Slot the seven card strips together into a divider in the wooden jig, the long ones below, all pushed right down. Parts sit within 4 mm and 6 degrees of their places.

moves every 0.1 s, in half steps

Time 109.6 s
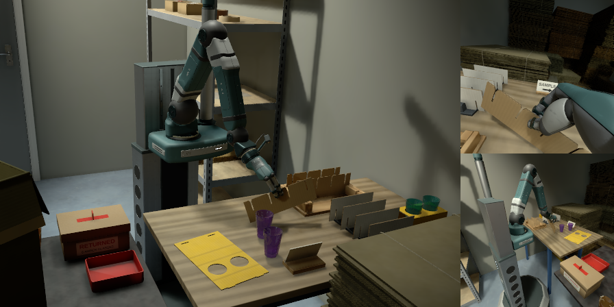C520 R550665604554584501515492402000t515540624i521553626m504553626e491546656

R523536487503522456500
R520538487503520456500t501508498
R518536487502516458500
R513530491501512466500
R507522493500508476500
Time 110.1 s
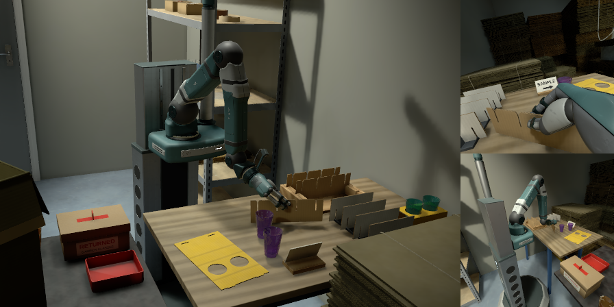C520 R557674600582557492494493400000t515540625i521553626m504553626e505561642

R503512497499504487500
R500500500
R500472500
R500444500
R501416501
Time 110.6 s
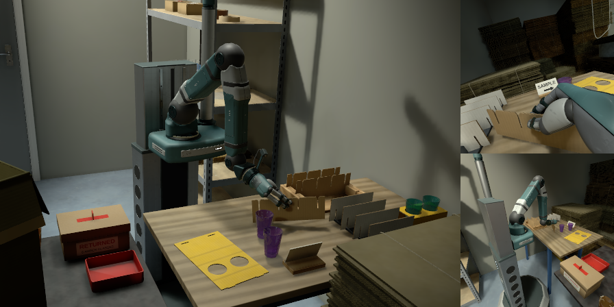C520 R557670600585552490492493401000t515540625i521553626m504553626e504560643

R506400503500498500500
R515394508500496500500
R529398514501494501500
R550416525503488503500
R569438537503484503500
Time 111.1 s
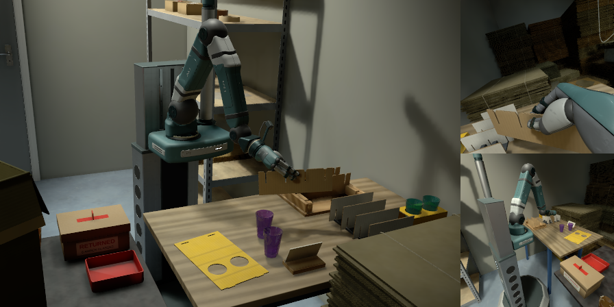C520 R563645603585553495497494400000t515540625i521553626m504553626e489543662

R583472546501480504500
R588502555503478506500
R588526560503478506500
R584536564501478504500
R579540565501478504500
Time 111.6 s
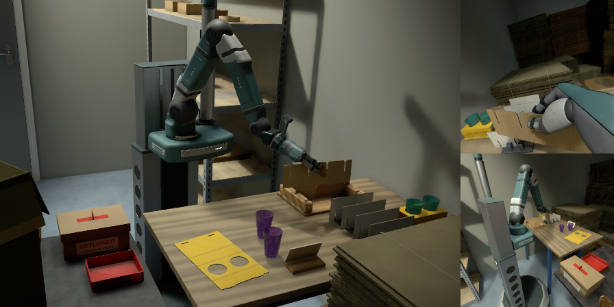C520 R582644615582556509514496401000t515540625i521553626m504553626e496545665

R577540568501480504500
R572538569501480504500
R567536569501482504500
R552528556501484504500
R535520541500490503500
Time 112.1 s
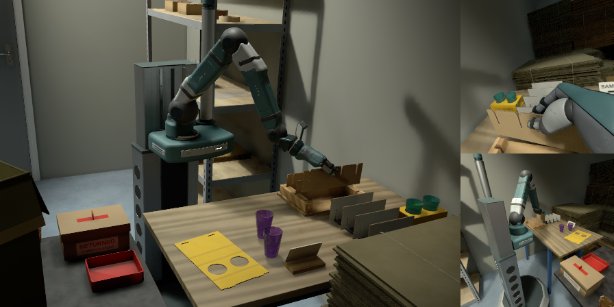C520 R601655633576560524532498405000t515540625i521553626m504553626e509551666

R518510522500494500500
hold
hold
hold
R499508501496498496500
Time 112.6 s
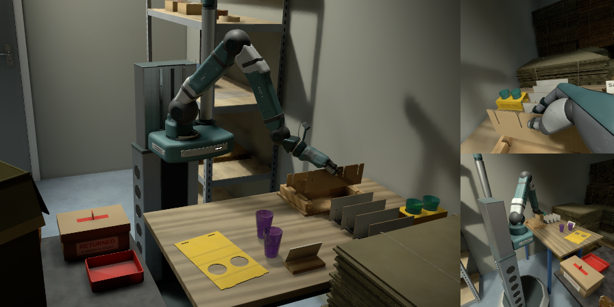C520 R604656636576560526534498406000t515540625i521553626m504553626e511552667

R497516503490496493500
R496522504489496491500
R496518504491498490500
R497512503
hold
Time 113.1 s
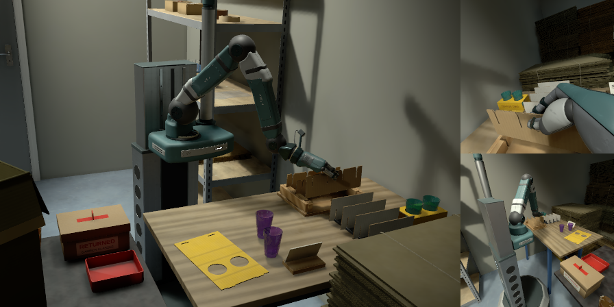C520 R603660637579557524536489407000t515540625i521553626m504553626e515557665

hold
hold
R501504501
R504508502
R503514500
R500518500499500501500
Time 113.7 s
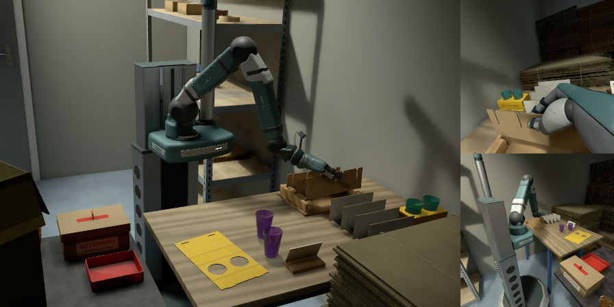C520 R604662637579557524536489407000t515540625i521553626m504553626e517558665

R496514498
R492510497
R492512497
R497520497
R503528497t502508498
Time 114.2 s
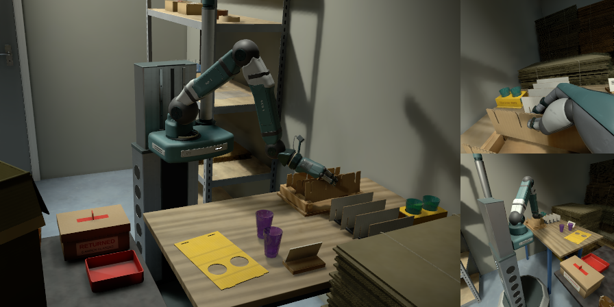C520 R603667637579557523536488407000t515540625i521553626m504554626e519560663

R503534497
R504530499
R506524500
R504514499
R501506499
